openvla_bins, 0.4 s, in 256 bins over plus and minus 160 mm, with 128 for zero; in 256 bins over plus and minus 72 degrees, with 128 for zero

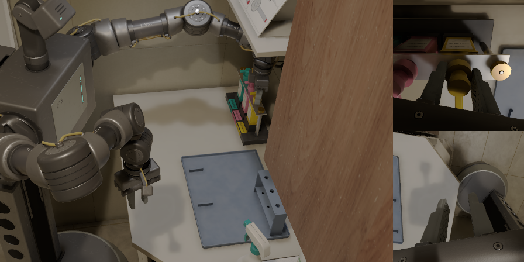R -156 188 1350, -6 74 67, -82 34 -45, 28. L 227 -124 1885, -6 74 67, -3 67 -74, 33. Base. Camera 1327, 6 -74 -67

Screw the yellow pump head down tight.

128 128 128 128 128 128 64 128 127 126 128 128 128 120 128 128 128
